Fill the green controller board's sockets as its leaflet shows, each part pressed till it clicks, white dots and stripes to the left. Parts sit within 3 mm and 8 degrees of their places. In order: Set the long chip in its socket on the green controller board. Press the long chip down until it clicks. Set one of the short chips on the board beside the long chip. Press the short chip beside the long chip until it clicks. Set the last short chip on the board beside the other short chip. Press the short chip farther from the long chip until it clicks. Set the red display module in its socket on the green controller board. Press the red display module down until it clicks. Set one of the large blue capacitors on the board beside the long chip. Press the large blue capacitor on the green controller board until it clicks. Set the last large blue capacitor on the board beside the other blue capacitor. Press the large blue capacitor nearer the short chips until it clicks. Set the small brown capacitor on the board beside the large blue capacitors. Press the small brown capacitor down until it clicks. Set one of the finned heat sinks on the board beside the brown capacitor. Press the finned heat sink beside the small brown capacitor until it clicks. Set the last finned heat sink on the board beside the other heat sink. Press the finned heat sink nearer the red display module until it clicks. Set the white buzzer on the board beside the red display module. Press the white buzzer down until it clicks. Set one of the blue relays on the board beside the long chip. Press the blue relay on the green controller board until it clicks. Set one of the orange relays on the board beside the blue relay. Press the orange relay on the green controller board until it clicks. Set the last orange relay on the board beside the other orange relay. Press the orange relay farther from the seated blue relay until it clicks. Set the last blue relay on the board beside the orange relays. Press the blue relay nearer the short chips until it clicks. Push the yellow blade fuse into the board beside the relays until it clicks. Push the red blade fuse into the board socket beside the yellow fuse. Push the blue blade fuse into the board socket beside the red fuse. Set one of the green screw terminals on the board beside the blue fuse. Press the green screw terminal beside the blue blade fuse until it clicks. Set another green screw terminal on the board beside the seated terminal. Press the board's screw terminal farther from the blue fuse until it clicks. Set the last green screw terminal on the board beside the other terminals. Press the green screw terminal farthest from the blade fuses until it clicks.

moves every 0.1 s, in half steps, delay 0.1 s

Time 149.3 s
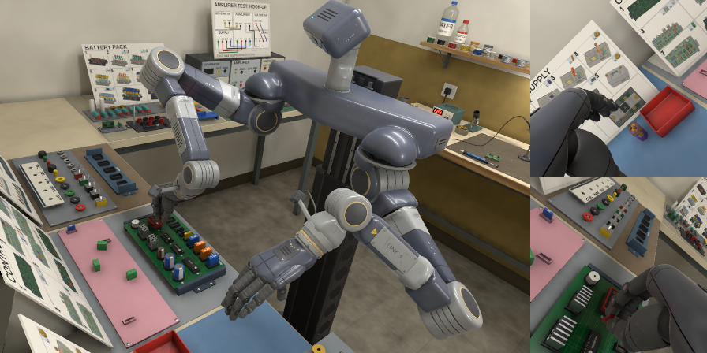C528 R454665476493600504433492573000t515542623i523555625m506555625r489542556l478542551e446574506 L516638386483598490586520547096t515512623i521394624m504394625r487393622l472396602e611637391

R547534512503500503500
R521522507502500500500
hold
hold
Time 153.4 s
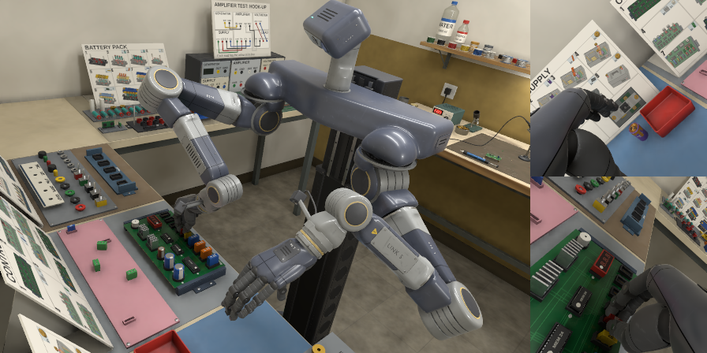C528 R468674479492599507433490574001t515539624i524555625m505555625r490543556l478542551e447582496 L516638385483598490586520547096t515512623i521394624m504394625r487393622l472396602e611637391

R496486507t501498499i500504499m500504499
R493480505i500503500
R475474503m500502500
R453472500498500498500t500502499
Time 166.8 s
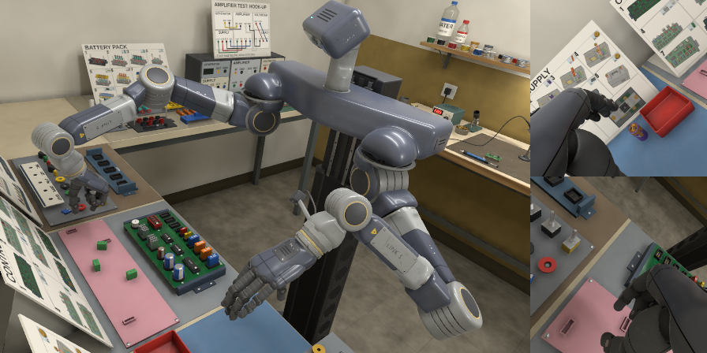C528 R405661472480597490570521568017t515524624i515569625m506543574r490540566l478539560e439586515 L516638386483598490586520547096t515512623i521394624m504394625r487393622l472396602e611637391

R530498482491568502500
R532500482491568502500
R532500482491566502500
R532498482491566502500
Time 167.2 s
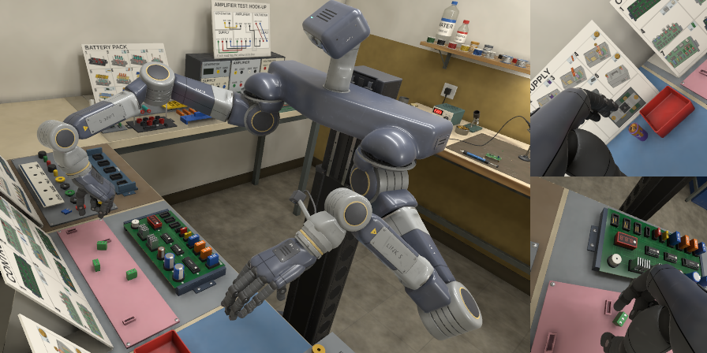C528 R411662468474596496593526524017t515524624i515569625m506543574r490540566l478539560e439586521 L516638386483598490586520547096t515512623i521394624m504394625r487393622l472396602e611637391

R533498480492568500500
R533500478490568498500
R538502477491566496500
R540502474490564492500
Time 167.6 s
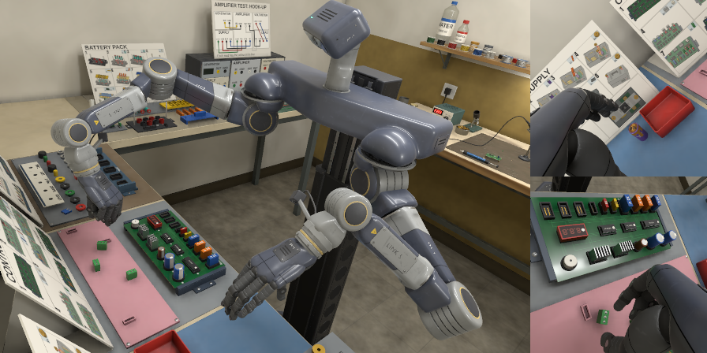C528 R417662464473596503594527480017t515524624i515569625m506543574r490540566l478539560e439585529 L516638386483598490586520547096t515512623i521394624m504394625r487393622l472396602e611637391

R545504471487560483500
R547506471487552475500
R540512476488532471500
R530516482487518473500
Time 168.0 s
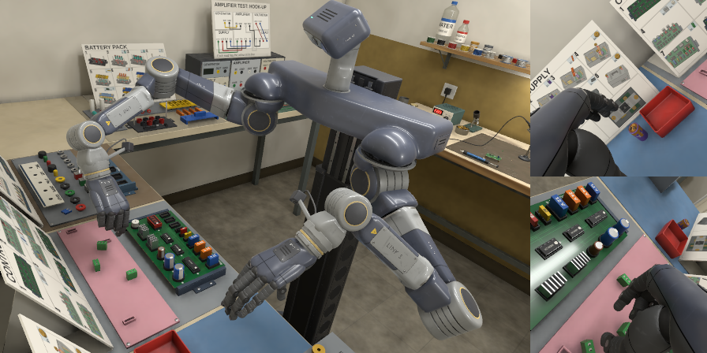C528 R427663458487599504578513439017t515524624i515569625m506543574r490540566l478539560e439586536 L516638386483598490586520547096t515512623i521394624m504394625r487393622l472396602e611637391

R518508494486518481500
R507498506482526490500
R506494511474540497500e516520581
R509496514470550498500e526528600
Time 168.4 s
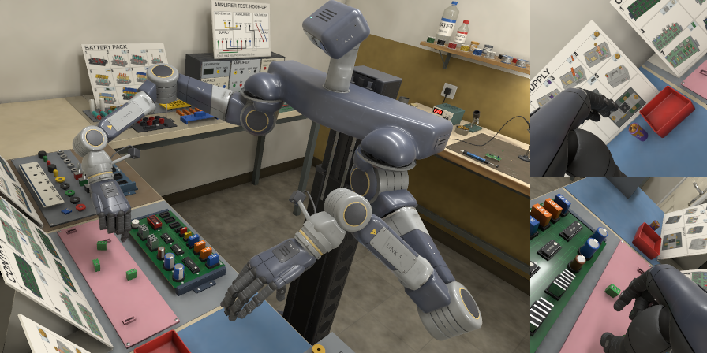C528 R431665455502600494567494426017t515524624i515569625m506543574r490540566l478539560e439592543 L516638385483598491586519547096t515512623i521394624m504394625r487393622l472396602e611637391

R511498517467554501500e536524602
R513498515466558505500e542514593
R513498515467560509500e543498579
R516498514470560514500
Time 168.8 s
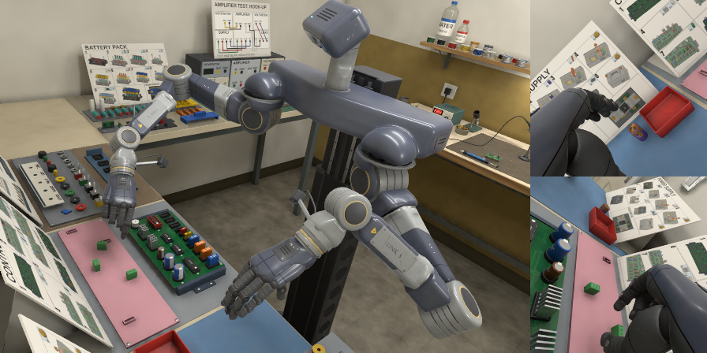C528 R433664457494596471533475409017t515524624i515569625m506543574r490540566l478539560e446596564 L516638386483598490586520547096t515512623i521394624m504394625r487393622l472396602e611637391

R518500512474556517500
R518496510478554518500e501470496
R516496510481554521500e487498477
R516500512489556524500e478546471
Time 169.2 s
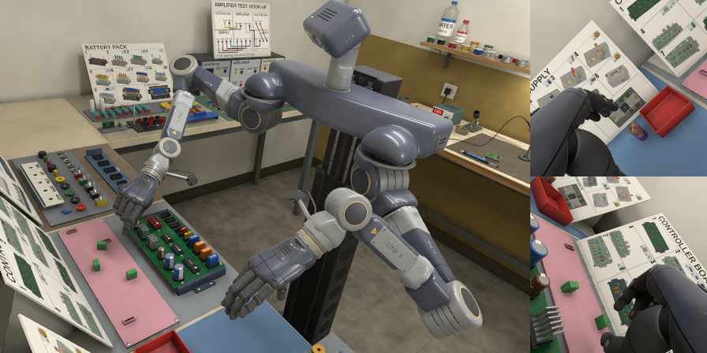C528 R437663459466585461494456410017t515524624i515569625m506543574r490540566l478539560e450591571 L516638386483598490586520547096t515512623i521394624m504394625r487393622l472396602e611637391

R517500514495558523500e476596468
R519500516504558521500e471610445
R521498515510556519500
R526498520525558509500
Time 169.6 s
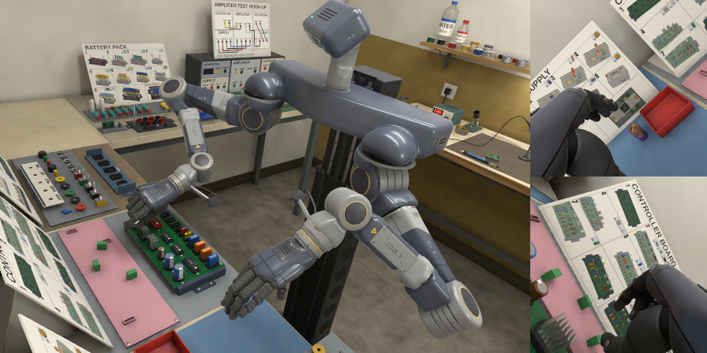C528 R440663463440577479465451420017t515524624i515569625m506543574r490540566l478539560e445607563 L516638386483598490586520547096t515512623i521394624m504394625r487393622l472396602e611637391

R533498525538556494500
R536498532546540475500
R534498534545520461500
R531496535537506451500e503510497
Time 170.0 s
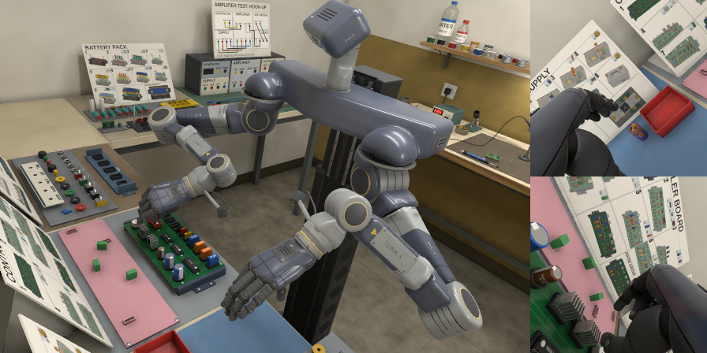C528 R447663471447582522436479426017t515524624i515569625m506543574r490540566l478539560e442624542 L516638385483598491586519547096t515512623i521394624m504394625r487393622l472396602e611637391

R529498537526498444500
R532500544508498442500
R535502548487504444500
R531504545466514460500
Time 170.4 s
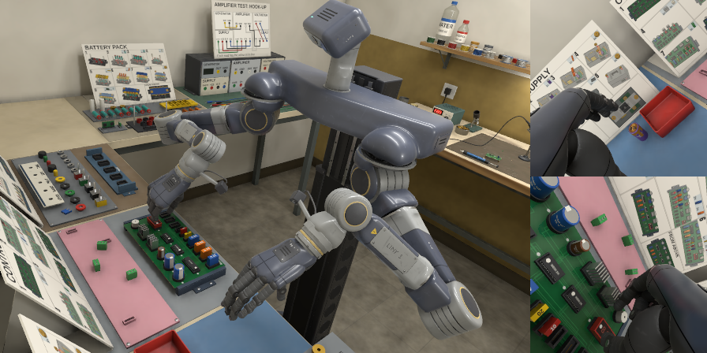C528 R455663480483593534435516425017t515524624i515569625m506543574r490540566l478539560e445628548 L516638386483598490586520547096t515512623i521394624m504394625r487393622l472396602e611637391

R525504538454524478500
R519506526457524493500
R509506516467520501500
R487496505484512501500
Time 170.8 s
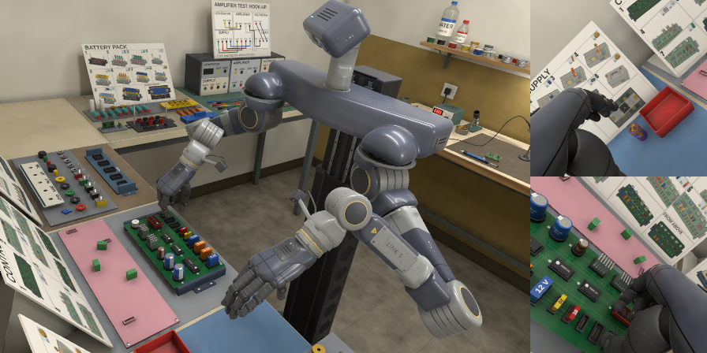C528 R460665486500600505426503432017t515524624i515569625m506543574r490540566l478539560e465641572 L516638386483598490586520547096t515512623i521394624m504394625r487393622l472396602e611637391

R460486496e498504500
R431486487500500500500e479498485
R413488486e472488486
R401490485e468480487
